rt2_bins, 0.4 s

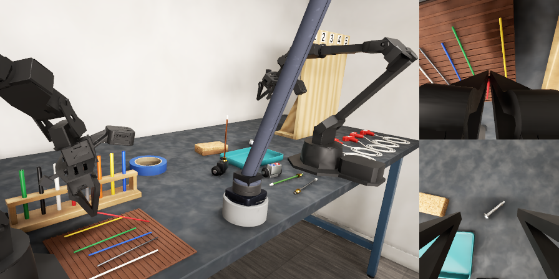R 320 -470 1001, 54 4 -84, 7 -100 -1, 66. L 127 288 855, -8 -27 -96, 96 -26 0, 2. Camera -379 484 1140, 70 -67 -26, -68 -73 5

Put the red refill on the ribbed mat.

0 128 128 128 128 128 128 0 130 133 106 131 128 126 255
